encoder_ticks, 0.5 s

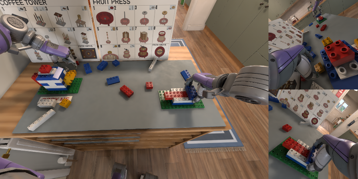R joints 111 62 -100 131 44 -60 64, 458 -154 60, 2 0 -100, 95 30 1, 57, tips 14 10 124, 23 82 125, 6 82 124, -10 43 56. L joints 114 79 -102 72 132 -67 -83, 460 456 54, 0 0 -100, -44 90 0, 25, tips 15 -19 124, 15 -75 126, 6 -43 74, -10 -40 66. Torso joints 424. Base. Head 15 55. Camera 157 19 435, 55 15 -82, 26 -96 0
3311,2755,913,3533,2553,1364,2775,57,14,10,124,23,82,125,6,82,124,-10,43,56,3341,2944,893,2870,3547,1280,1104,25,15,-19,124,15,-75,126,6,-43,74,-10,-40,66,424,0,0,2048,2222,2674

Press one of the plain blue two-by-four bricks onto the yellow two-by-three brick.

3321,2759,928,3542,2580,1346,2764,54,14,9,124,23,82,125,6,83,124,-10,43,56,3309,2936,892,2858,3564,1303,1077,19,15,-24,124,15,-69,126,6,-43,74,-10,-40,67,424,0,0,2048,2221,2674
